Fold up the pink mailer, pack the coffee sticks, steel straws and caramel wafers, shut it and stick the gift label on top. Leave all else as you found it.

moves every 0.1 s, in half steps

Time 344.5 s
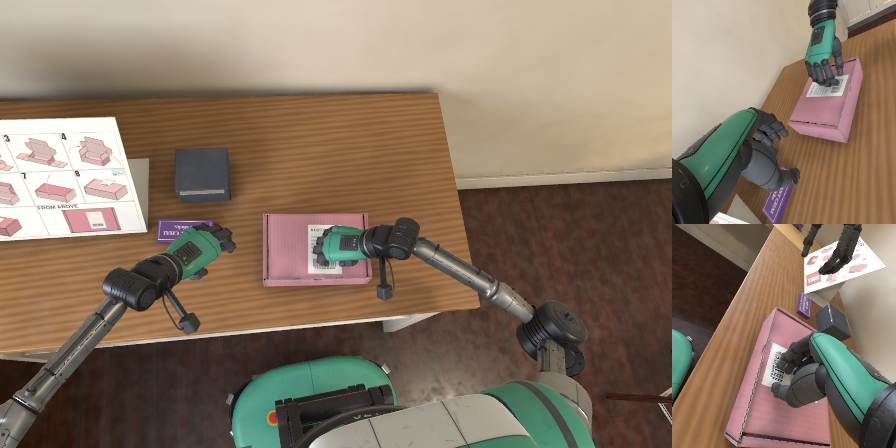C570 R531754313501600499401501514020t515528625i521564625m504564625r487566622l472567609e628710272 L468733307511598513435517426051t514486624i521420625m504420625r488419622l472417609e410666212

hold
hold
R506476501t500498500i500505501m500505501r500502500l500503500
R516452500500504500500t500497500i500506501m500507501
R539448501500514500500t500495500i500505500m500506500r500504500l500505500
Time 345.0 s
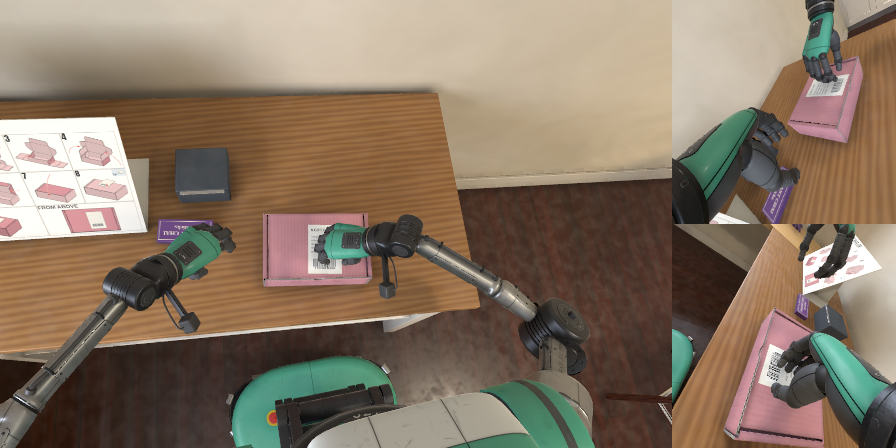C570 R533749313501600499401501515026t515527625i521568626m504568626r487567622l472569609e629708272 L468733307512598513435517426051t514486624i521420625m504420625r488419622l472417609e410666212

R564462498500522500500t500498500i500501500m500501500r500502500l500502500
R578468500500526500500t500495500i500503500m500503500r500505500l500505500
R582472500500526500500t500498500i500502500m500501500r500503500l500502500
R582474500500526500500t500494500i500505500m500505500r500506500l500505500
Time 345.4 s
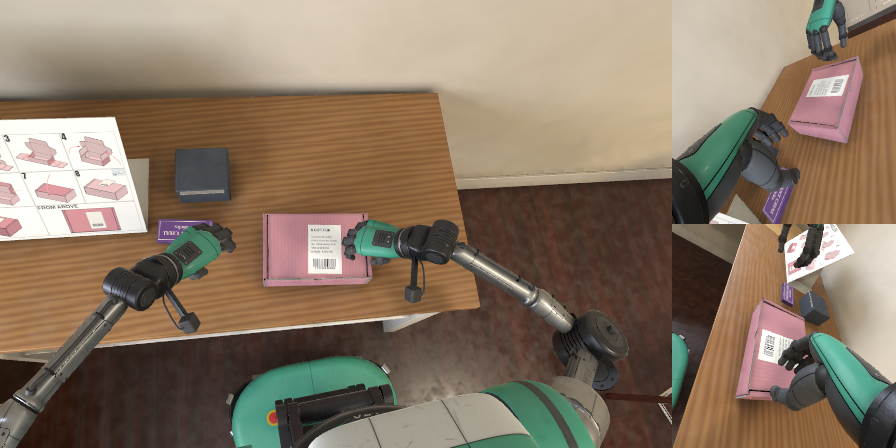C570 R548742313501600500405501532034t515523625i521572626m504572626r487572622l472574609e643701265 L468733307512598513435517426051t514486624i521420625m504420625r488419622l472417609e410666212

R580476500500528500500t500498500i500501500m500501500r500501500l500501500
R580476500500528500500t500494500i500505500m500505500r500505500l500506500
R582476500500526500500t500498500i500501500m500501500r500501500l500502500
R582476500498526500500t500494500i500506500m500506500r500506500l500506500
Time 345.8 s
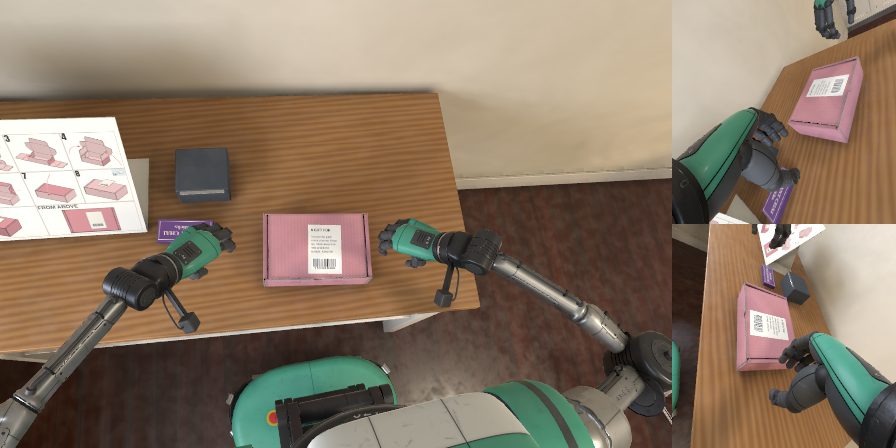C570 R566736313500600500414500551043t515518625i521576625m504576626r487576622l472579609e657686255 L468733307512598513435517426051t514486624i521420625m504420625r488419622l472417609e410666212

R576476501498526500500l500504500
R547484501500516500500i500504500
hold
R502500500
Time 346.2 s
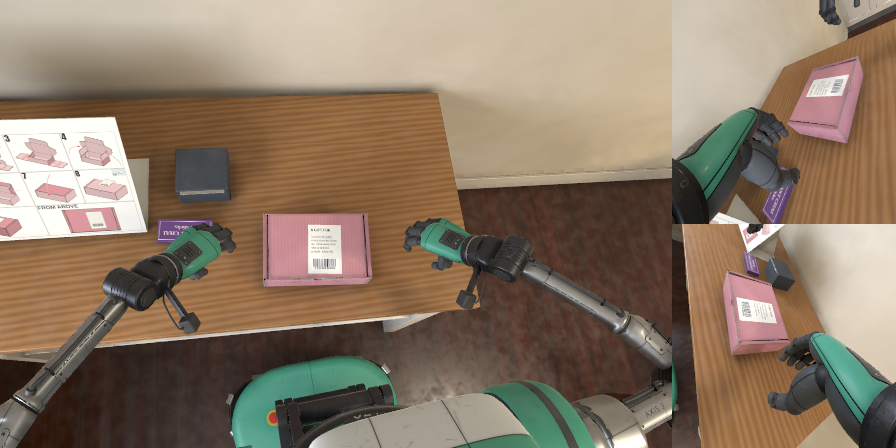C570 R576733313500600500421500561051t515514625i521580625m504580626r487580622l472582609e662671249 L468733307512598513435517426051t514486624i521420625m504420625r488419622l472417609e410666212

hold
hold
hold
hold
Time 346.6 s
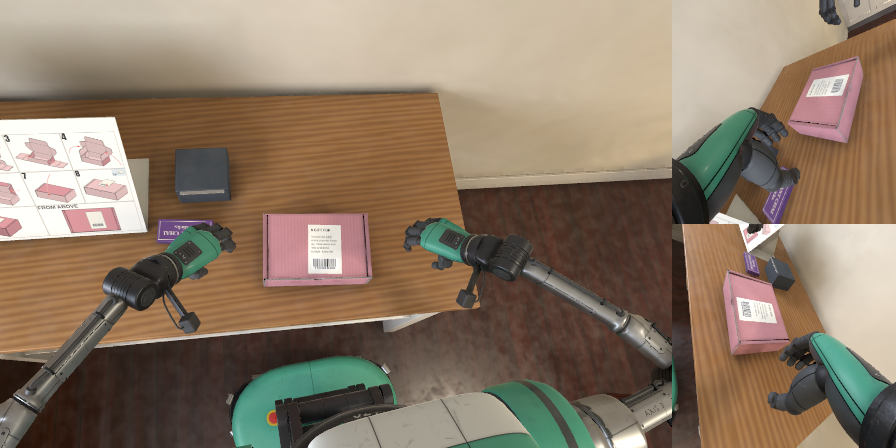C570 R576733313500600500421500561051t515514625i521580625m504580626r487580622l472582609e662671249 L468733307512598513435517426051t514486624i521420625m504420625r488419622l472417609e410666212

hold
hold
hold
hold
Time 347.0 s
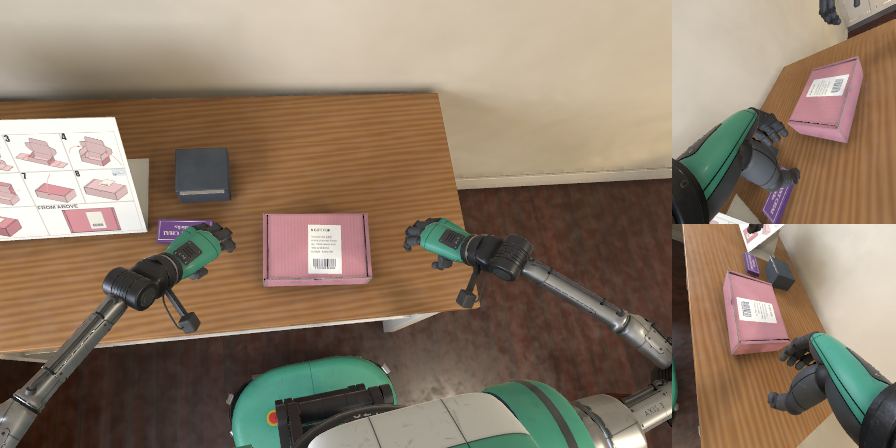C570 R576733313500600500421500561051t515514625i521580625m504580626r487580622l472582609e662671249 L468733307512598513435517426051t514486624i521420625m504420625r488419622l472417609e410666212

done
